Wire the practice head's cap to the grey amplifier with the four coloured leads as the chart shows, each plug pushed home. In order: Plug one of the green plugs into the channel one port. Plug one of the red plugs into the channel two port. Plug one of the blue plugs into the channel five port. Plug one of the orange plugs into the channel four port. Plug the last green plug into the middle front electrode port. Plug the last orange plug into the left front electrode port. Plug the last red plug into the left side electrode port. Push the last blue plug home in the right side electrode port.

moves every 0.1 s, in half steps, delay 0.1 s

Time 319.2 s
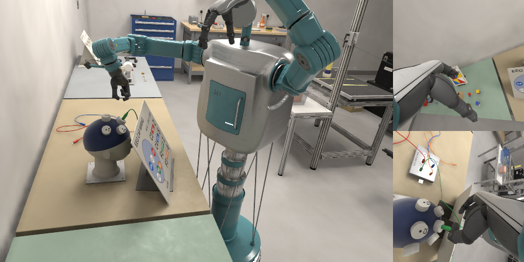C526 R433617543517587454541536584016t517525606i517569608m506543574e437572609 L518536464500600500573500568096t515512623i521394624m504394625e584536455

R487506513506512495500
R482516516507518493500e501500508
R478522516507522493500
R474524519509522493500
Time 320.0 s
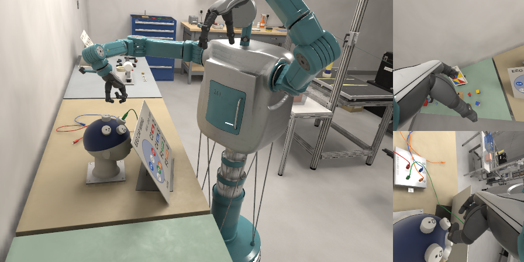C526 R425625551514591460565522573016t517525606i517569608m506543574e437575611 L518536464500600500573500568096t515512623i521394624m504394625e584536455

R487518511508514497500
hold
R498504502
hold
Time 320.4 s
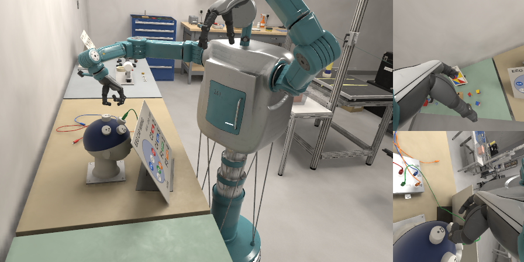C526 R423628553513592463572518568016t517525606i517569608m506543574e437576611 L518536464500600500573500568096t515512623i521394624m504394625e584536455

hold
B499499500
B496491504
B491478512
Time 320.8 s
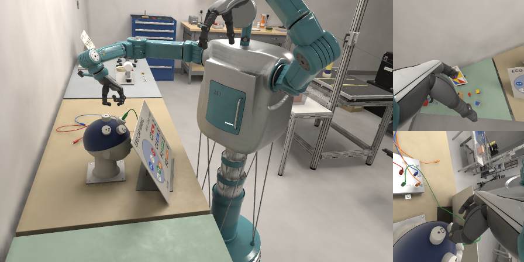C526 R423628553513592463571518568016t517525606i517569608m506543574e437576611 L518536464500600500573500569096t515512623i521394624m504394625e584536455

B485464519
B481456523
B481454524
B483459522
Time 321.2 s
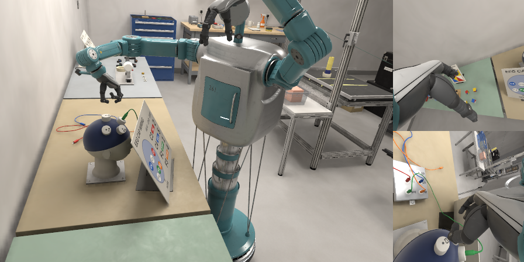C526 R418628562515592463567518572016t517525606i517569608m506543574e430576618 L518535479500600500569500573096t515512623i521394624m504394625e585536471

R502500496 B487469517
B494484509
hold
hold
